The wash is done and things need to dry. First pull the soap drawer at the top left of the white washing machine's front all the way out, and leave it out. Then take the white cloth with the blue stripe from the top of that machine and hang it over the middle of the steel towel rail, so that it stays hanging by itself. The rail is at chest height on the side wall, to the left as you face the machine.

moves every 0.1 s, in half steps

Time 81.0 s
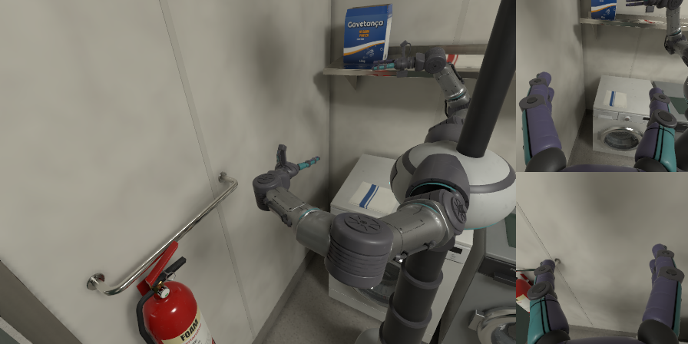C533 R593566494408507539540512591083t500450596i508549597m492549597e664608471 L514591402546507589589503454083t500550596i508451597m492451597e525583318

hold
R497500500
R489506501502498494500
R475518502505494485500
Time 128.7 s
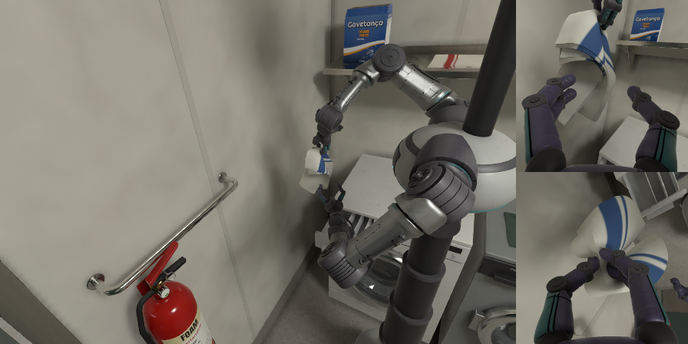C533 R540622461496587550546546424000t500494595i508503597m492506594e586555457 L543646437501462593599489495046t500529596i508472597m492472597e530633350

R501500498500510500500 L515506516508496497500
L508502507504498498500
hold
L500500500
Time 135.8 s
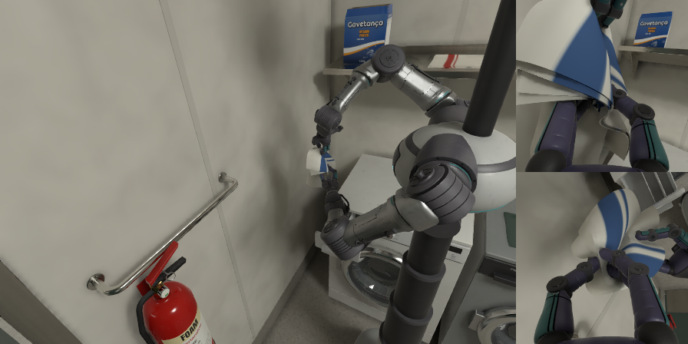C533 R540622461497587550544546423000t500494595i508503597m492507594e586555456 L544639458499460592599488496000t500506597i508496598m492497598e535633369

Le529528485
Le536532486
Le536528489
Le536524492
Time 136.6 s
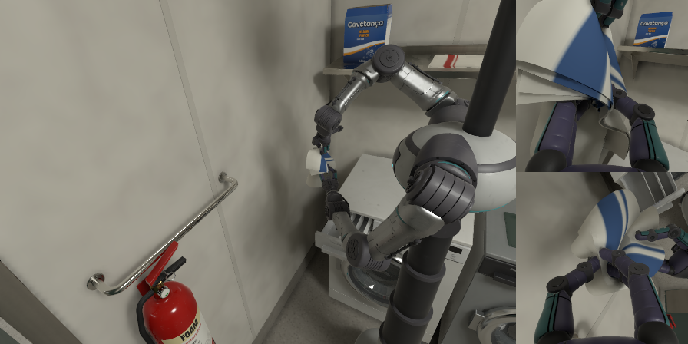C533 R540622461497587550544546423000t500494595i508503597m492507594e586555456 L544639458499460592599488496000t500506597i508496598m492497598e550644365

Le534512503
Le534510506
Le533508508
Le535508509
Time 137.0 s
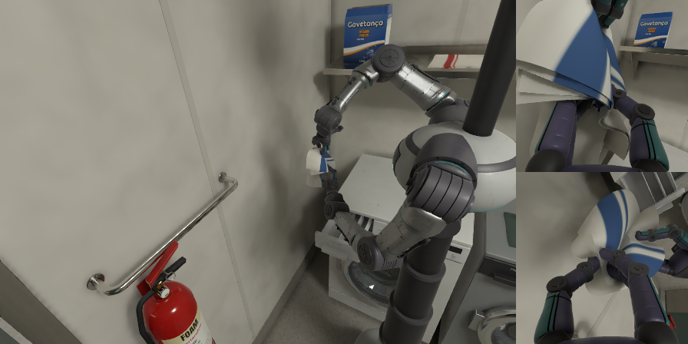C533 R540622461497587550544546423000t500494595i508503597m492507594e586555456 L544639458499460592599488496000t500506597i508496598m492497598e558646365

Ri500472478 Le536506510
R500498500t500523482i500479485m500485492
R501496498t500503496i500500497m500502500 Le512502505
R500494497t500483501i500520500m500517503 L498500499
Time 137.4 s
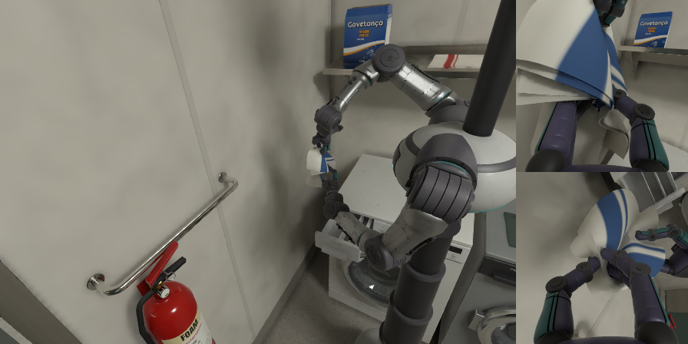C533 R540621461497587550544546423002t500493594i508505597m492508595e586555456 L544639458499460592599488496000t500506597i508496598m492497598e563647367

R501492496t500477501i500524499m500521502 L498500496
R501490496t500476502i500524500m500520502 L497498495
R504486495t500488500i500513499m500510500 L495498493
R508476497t500497500i500505500 L494498489499498502500
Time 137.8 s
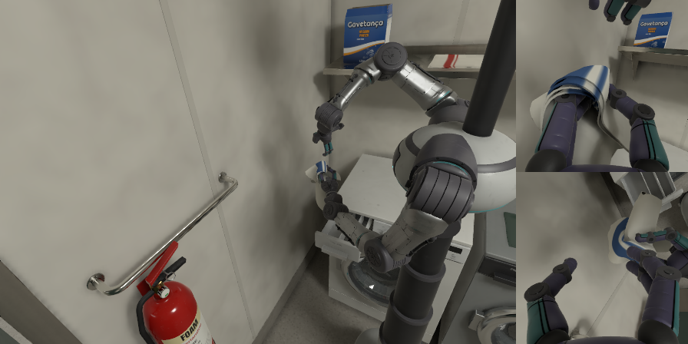C533 R541619460497586550544546423045t500471596i508528597m492528597e587554456 L543639456499460592599488496000t500506597i508496598m492497598e563647366

R514464496 L493498483496496505500
R523466504i500499500 L488494471489494509500
R534476513i500499500 L482492460483490514500
R543488524 L475488452477486517500
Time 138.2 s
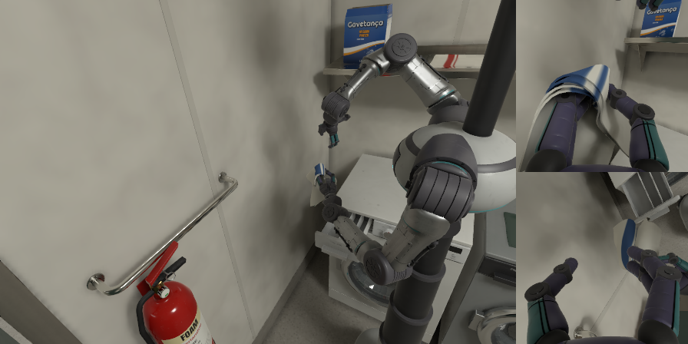C533 R546613462497587550544546423044t500472596i508527597m492528597e593549457 L539638449496470595600497503000t500506597i508496598m492497598e560648358

R548498533e543494532 L472482447474484517500
R549504538 L464474447475484520500
R551504536 L455468451473484522500
R551504536 L447462454473484522500
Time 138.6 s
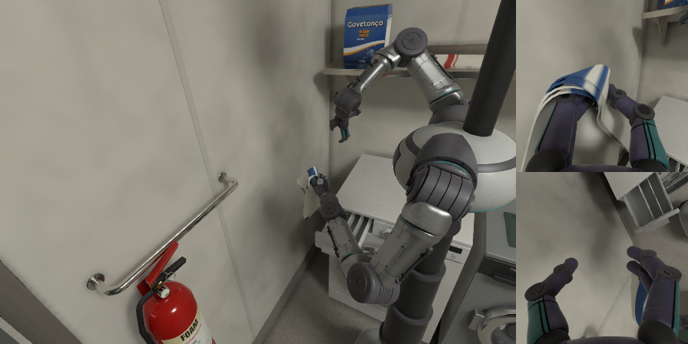C533 R557613470497587550544546423044t500472596i508527597m492528597e603548464 L531633438487488598598514514000t500506597i508496598m492497598e545643342

R551504536 L440458456475482520500
R549504538 L437456456473482519500
R549504538e554510526 L437454456472484520500
R543502529e550512522 L437454456472484520500
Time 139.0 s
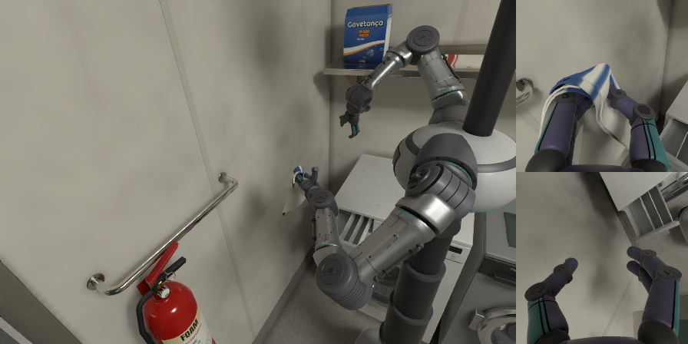C533 R568614478497587550544546423044t500472596i508527597m492528597e615549469 L517623428475506597592533522000t500506596i508496598m492497598e526623332

R531502522 L439454458473482522500
R516500512 L439454458473482522500
R506500502 L437454456472484520500
L436452458472484520500
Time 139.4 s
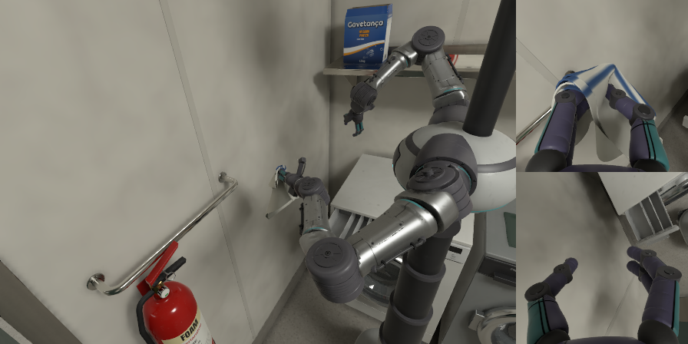C533 R571614480497586550544546423044t500472596i508527597m492528597e620550471 L502613419461521590582552524000t500506596i508496598m492497598e520604325

L438452459475484520500
L436454461475482520500
L435456462472482520500e502468489
L431456467472484520500
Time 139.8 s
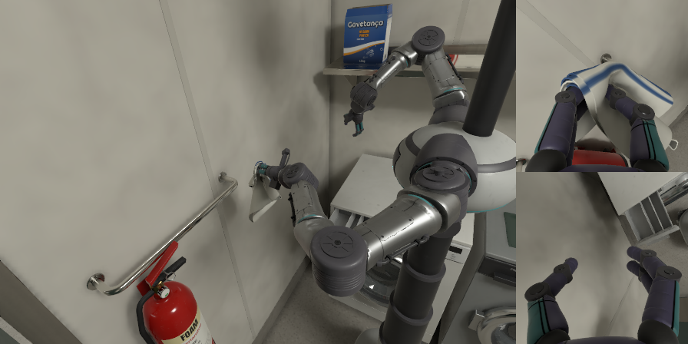C533 R571614480497586550544546423044t500472596i508527597m492528597e620550471 L488604410445531578570568522000t500505596i508496598m492497598e520593322

L428456470473484522500
L426456470473484522500
L424456471472484520500
L423456473472482520500
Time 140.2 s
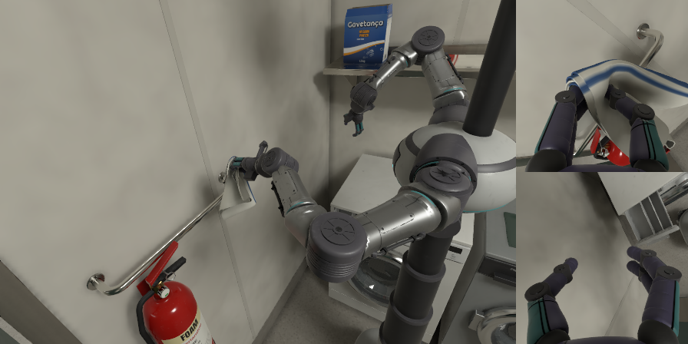C533 R571614480497586550544546423044t500472596i508527597m492528597e620550471 L471594403431536563555582513000t500505596i508496598m492497598e519587323

L423458473473482522500
L424458471473484522500
L424458471473484522500
L424458474473484522500
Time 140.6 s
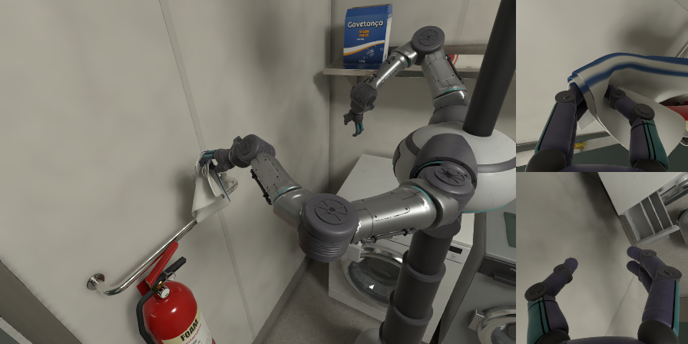C533 R571614480497586550544546423044t500472596i508527597m492528597e620550471 L453585397419535546540592502000t500505596i508496598m492497598e517582329

L426460476476484522500
L429466484482484524500
L435474496488488526500e489504546
L439484513498492530500
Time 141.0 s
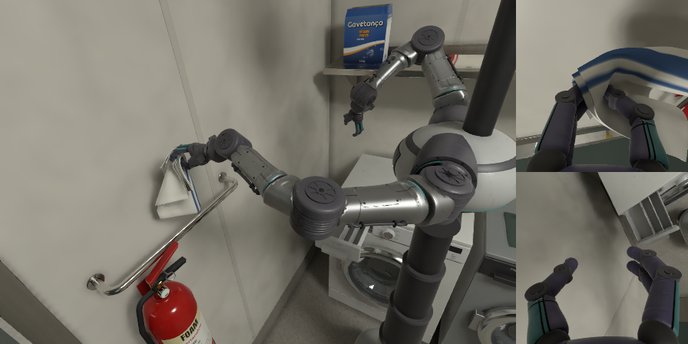C533 R571614480497586550544546423044t500472596i508527597m492528597e620550471 L438578394409524534523597493000t500505596i508496598m492497598e514580339

L442494524505496534500
L451498529508498533500
L461500527509500529500
L472500520509500521500t500469471
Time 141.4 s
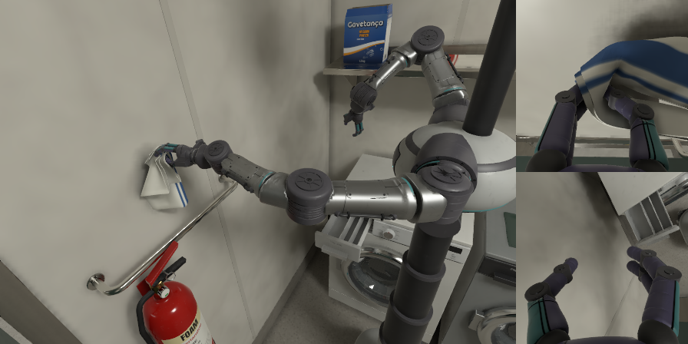C533 R571614480497586550544546423044t500472596i508527597m492528597e620550471 L427578400406500533500600500000t500505596i508496598m492496598e513584352

L481502513505500512500
L490502505502500507500
hold
hold
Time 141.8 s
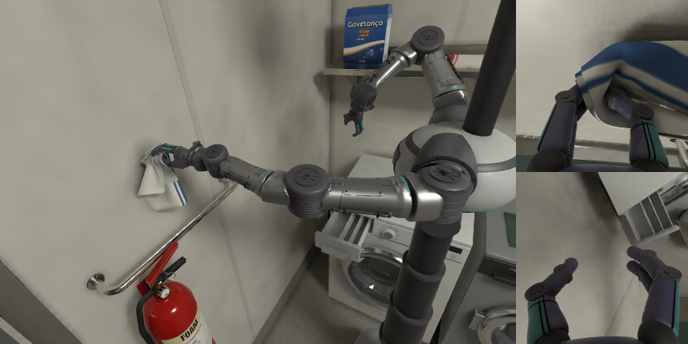C533 R571614480497586550544546423044t500472596i508527597m492528597e620550471 L425578401406496533496600501000t500505596i508496598m492496598e513586358

hold
hold
hold
hold
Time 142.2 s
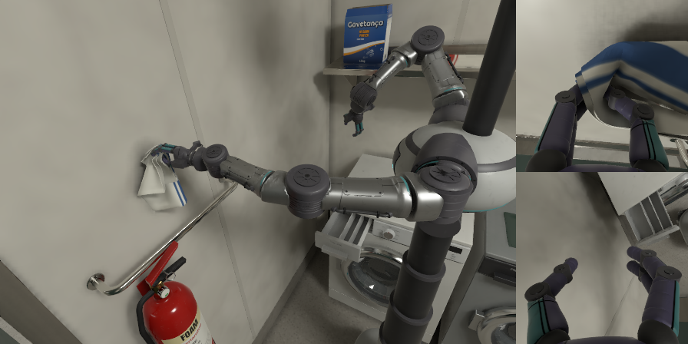C533 R571614480497586550544546423044t500472596i508527597m492528597e620550471 L425578401406496533496600501000t500505596i508496598m492496598e513586358

hold
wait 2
L504498498496500502500
L511498496492502501500
L519498490483502501500
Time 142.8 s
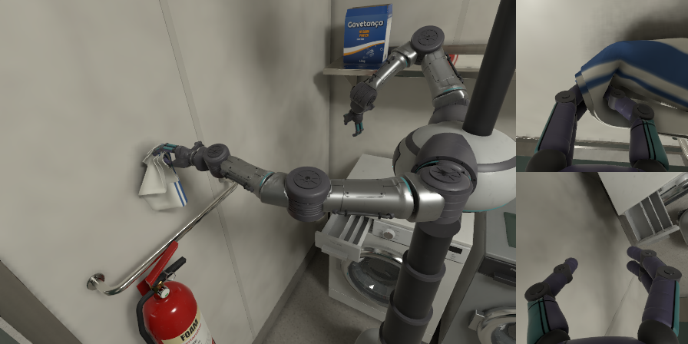C533 R571614481497586550544546423044t500472596i508527597m492528597e620550471 L427578401406497534496600496000t500505596i508496598m492496598e513586356

L525498487476504503500
L532498485469506502500
L534498485463506503500
L532500485463506503500
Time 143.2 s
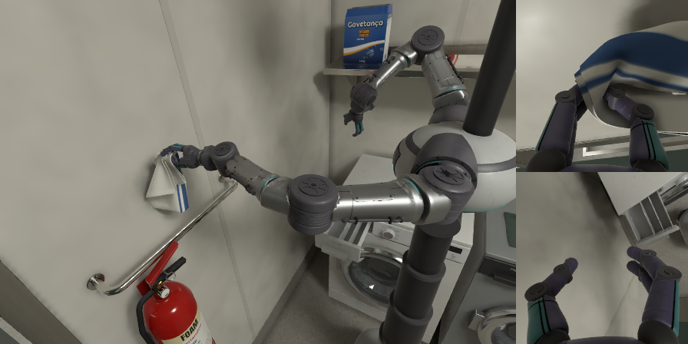C533 R571614480497586550544546423044t500472596i508527597m492528597e620550471 L434578398408504538493596472000t500504596i508496598m492496598e513582344

L525500487463506503500
L519498490462506504500e507486477
L515498492463506503500
L512498495463506503500
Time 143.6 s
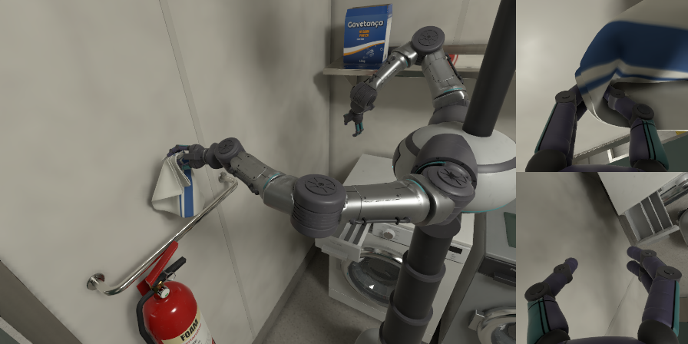C533 R571614480497586550544546423044t500472596i508527597m492528597e620550471 L438578396409513540489584447000t500504596i508496598m492496598e515579339

L511498494462506504500
L511498494462508504500
L511498496463508503500e508466499
L511498496463506503500e513456503
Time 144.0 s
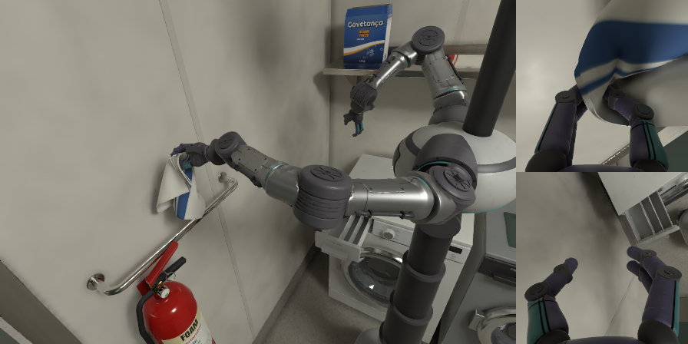C533 R571614480497586550544546423044t500472596i508527597m492528597e620550471 L440578395411521540484568429000t500504596i508496598m492496598e516573337

L511498494465506504500e515456505
L511498494465506504500e516458506
L511498496462506504500e518454513
L513500498463506503500e526442528
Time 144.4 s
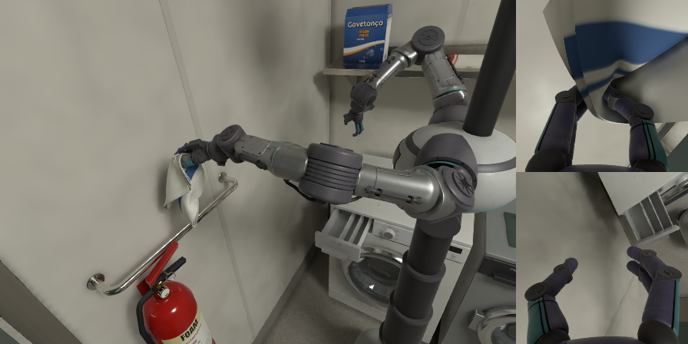C533 R571614480497586550544546423044t500472596i508527597m492528597e620550471 L442578394412530537478542412000t500504595i508496598m492496598e520563339

L511500496463506503500e534432543
L508498494466504502500e538438554
L507500492472504502500e537450558
L505500494480502501500e529468549
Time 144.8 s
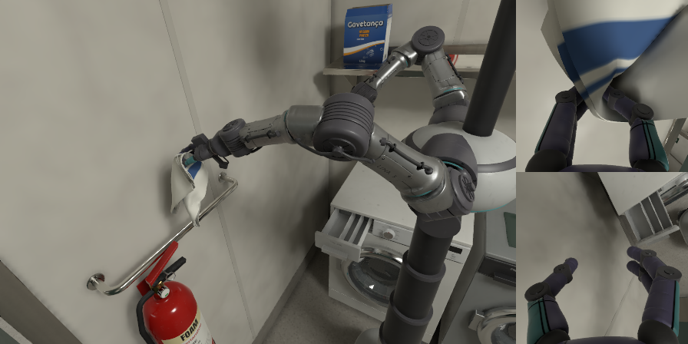C533 R571614480497586550544546423044t500472596i508527597m492528597e620550471 L444578393413536533474522406000t500504595i508496598m492496598e527550350

L504498495486500501500e520482535
hold
L501500498
hold
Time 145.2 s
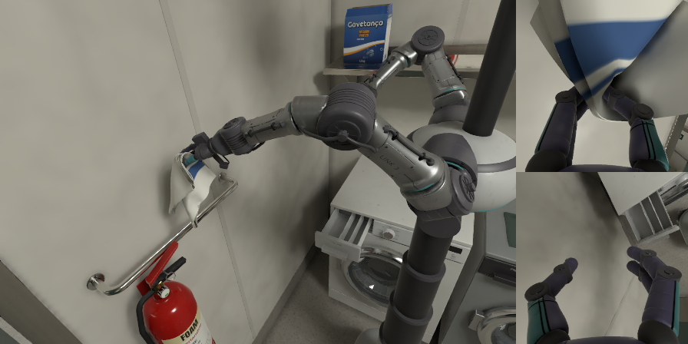C533 R571614480497586550544546423044t500472596i508527597m492528597e620550471 L444578392413538531474516405000t500504595i508496598m492496598e530547355

hold
hold
L500500500504500501500
L498500499508500499500e497504492
